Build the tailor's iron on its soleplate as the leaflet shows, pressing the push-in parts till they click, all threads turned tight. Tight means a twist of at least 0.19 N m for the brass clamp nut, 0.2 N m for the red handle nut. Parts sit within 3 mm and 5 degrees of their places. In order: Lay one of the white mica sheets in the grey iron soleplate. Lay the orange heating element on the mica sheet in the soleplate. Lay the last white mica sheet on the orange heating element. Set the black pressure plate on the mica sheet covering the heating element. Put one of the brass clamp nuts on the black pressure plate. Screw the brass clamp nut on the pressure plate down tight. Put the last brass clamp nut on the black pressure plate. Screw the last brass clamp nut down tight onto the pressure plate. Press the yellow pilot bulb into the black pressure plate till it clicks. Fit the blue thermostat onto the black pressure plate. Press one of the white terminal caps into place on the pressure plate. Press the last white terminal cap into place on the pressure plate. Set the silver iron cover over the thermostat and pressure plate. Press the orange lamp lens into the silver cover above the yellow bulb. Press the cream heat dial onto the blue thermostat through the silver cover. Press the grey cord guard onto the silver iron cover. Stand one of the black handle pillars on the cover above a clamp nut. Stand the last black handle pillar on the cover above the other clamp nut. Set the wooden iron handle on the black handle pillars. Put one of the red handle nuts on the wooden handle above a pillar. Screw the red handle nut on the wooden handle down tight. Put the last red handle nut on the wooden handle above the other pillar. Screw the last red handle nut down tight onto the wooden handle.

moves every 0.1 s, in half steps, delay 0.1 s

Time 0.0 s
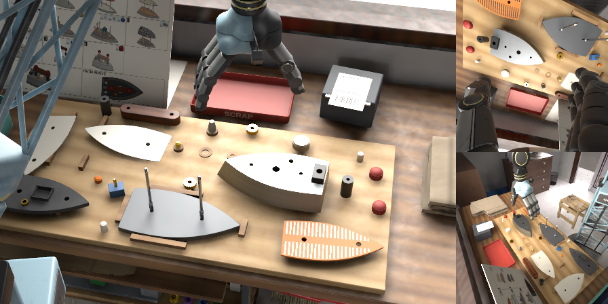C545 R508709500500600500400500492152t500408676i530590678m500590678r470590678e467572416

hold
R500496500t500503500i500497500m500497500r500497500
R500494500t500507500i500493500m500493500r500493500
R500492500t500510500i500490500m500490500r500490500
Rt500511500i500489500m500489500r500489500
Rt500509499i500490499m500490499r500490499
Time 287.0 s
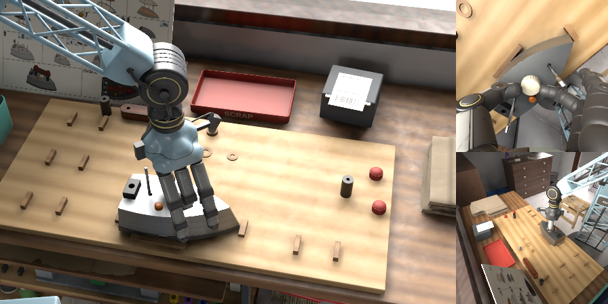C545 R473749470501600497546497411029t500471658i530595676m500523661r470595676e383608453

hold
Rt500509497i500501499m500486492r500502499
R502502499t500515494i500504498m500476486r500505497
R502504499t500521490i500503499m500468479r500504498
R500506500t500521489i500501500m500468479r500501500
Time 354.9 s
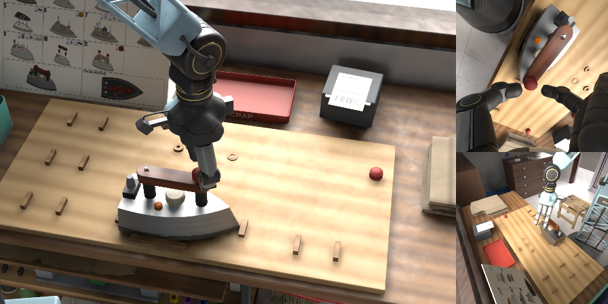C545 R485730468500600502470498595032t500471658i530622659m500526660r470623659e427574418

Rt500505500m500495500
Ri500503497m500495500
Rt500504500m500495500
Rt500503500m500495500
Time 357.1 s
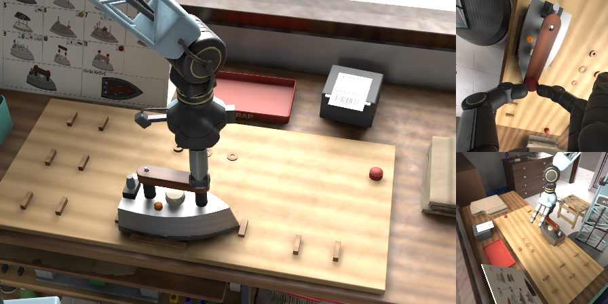C545 R486731468501600502505498600014t500481656i530621660m500518660r470624657e423576421

R501508502500608500500t500501501i500502498m500495497r500498502
R501508502500606500500i500500499r500496504e454526542
R501508502500606500500i500499500m500495498r500495504e451530545
R501508502500606500500e450532543
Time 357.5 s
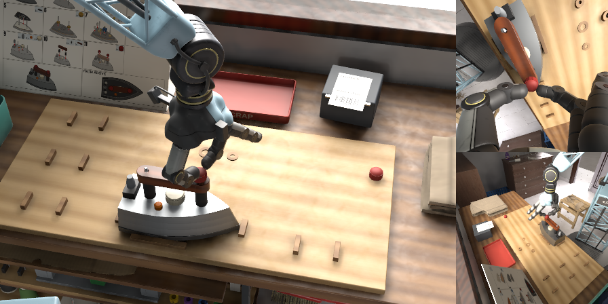C545 R486731468501600502571498570014t500480655i530619662m500518659r470623659e415579428

R501508502500608500500i500502498r500497502e451534542
R500508500500608500500r500495504e451536545
R500508500500606500500i500504497r500495504e451540545
R500508500499606498500
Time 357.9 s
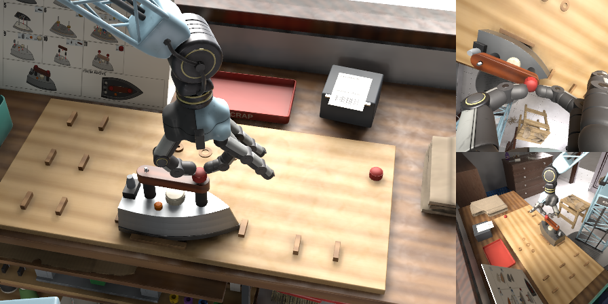C545 R486731467501600501600499504012t500481655i530614666m500516659r470618662e405585435

R500508500499606498500
R500508500500606500500r500498501
R500508500500604500500i500501499r500498501e458550544
R500508500498602501500r500498501e457554545
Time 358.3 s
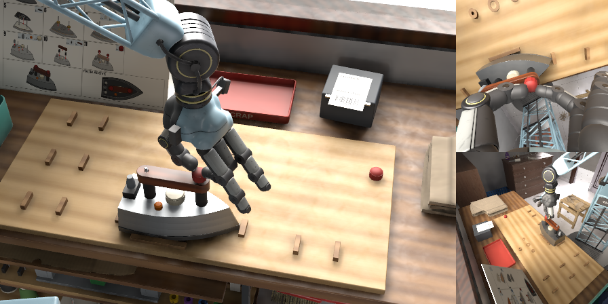C545 R486731467501600500577499437012t500482655i530617663m500516659r470614666e396593443

R498508501498602501500r500498501e460556543
R498508501500602500500i500501499r500498501e463554538
R498508501500600500500i500501499r500498501e465552537
R498508501500598500500i500501499r500498501e469554536
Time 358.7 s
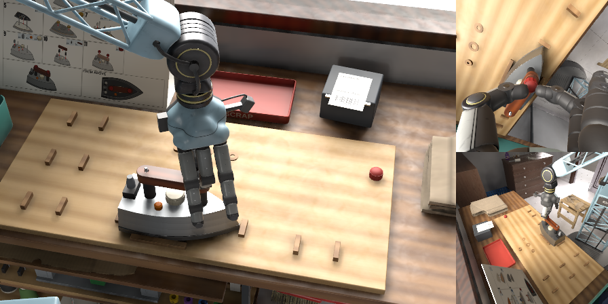C545 R485731467500600499518499402011t500482655i530615665m500516659r470611667e388602450

R498506501498598501500r500498502
R498502501498596501500i500502498r500498502
R500498503498586501500i500502498r500497502
R501494502500528500500t500500502i500502499m500497500r500496502e490514507
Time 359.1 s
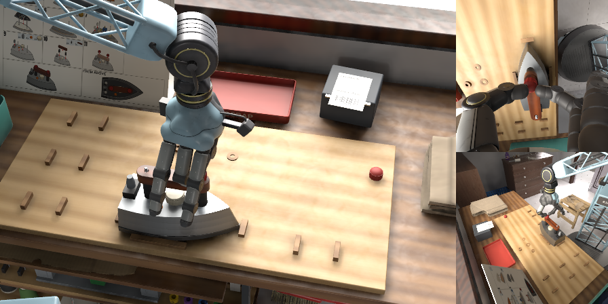C545 R485731467499600499452499412009t500482655i530612668m500515658r470609669e382612456

R502492499500458500500t500498502i500516486m500504502r500517487
R502492499500412500500t500498502i500516487r500518487
R503496498500402500500i500511490r500516488e527450469
R503498500500400500500
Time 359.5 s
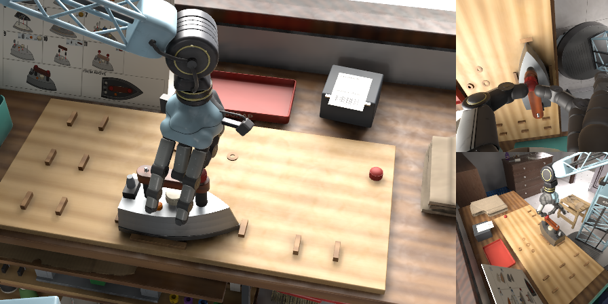C545 R485730467499600499463499407011t500481657i530621660m500516659r470619662e383609454

R500500500500400500500e530454470
R502498499502402499500
R502500499502402499500
R501500502500400500500e536454465
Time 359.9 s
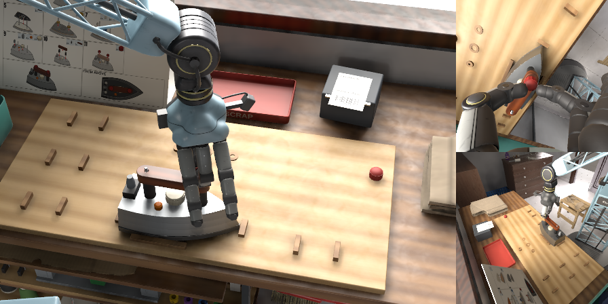C545 R485730467500600499531499405014t500480658i530624657m500517660r470625657e389600448

R503500500500398500500
R501500502500398500500
R501498502500398500500e541458461
R501498502500398500500
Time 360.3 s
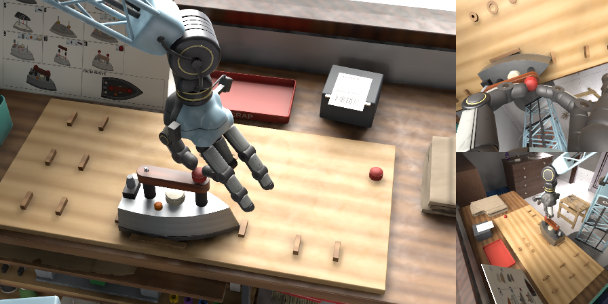C545 R486730467501600500586499449014t500480658i530624656m500517660r470625657e398590441

R500500503500398500500
R500500500502396499500
R500500500502394499500e544470462
R498498501500394500500
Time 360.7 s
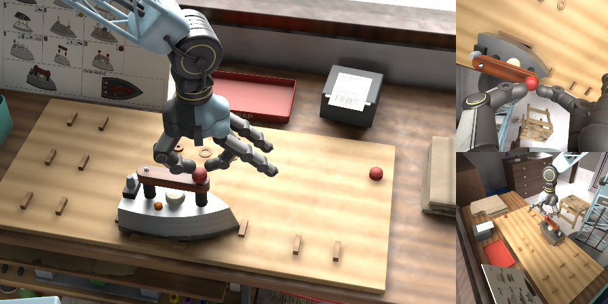C545 R486730468502600500598498518014t500480658i530624656m500517660r470625657e407583433

R498500501500394500500
R500500500500394500500
R499500498500394500500
R498500501500394500500e540484470
